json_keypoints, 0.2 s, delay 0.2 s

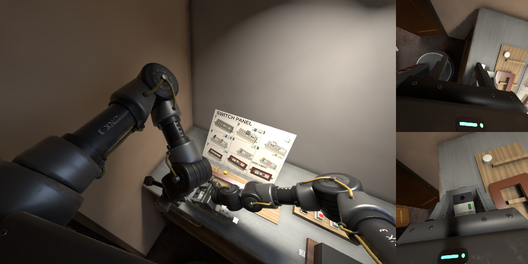R 442 117 62, 17 74 -65, 97 -24 -1, 64. L 331 206 184, 9 34 -94, 97 -24 0, 64. Base. Camera 129 23 793, 68 20 -70, 28 -96 0
{"right": {"points": [420.8, 28.3, 140.2, 401.1, 126.7, 62.1, 482.5, 106.9, 61.6]}, "left": {"points": [320.4, 165.0, 296.5, 371.6, 196.0, 184.3, 290.2, 216.3, 184.2]}, "base": [0.0, 0.0, 0.000]}

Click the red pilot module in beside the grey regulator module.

{"right": {"points": [419.5, 8.4, 177.9, 408.1, 108.0, 99.8, 487.4, 81.3, 99.0]}, "left": {"points": [320.5, 164.9, 296.4, 371.6, 195.9, 184.2, 290.2, 216.2, 184.1]}, "base": [0.1, 0.0, 0.000]}
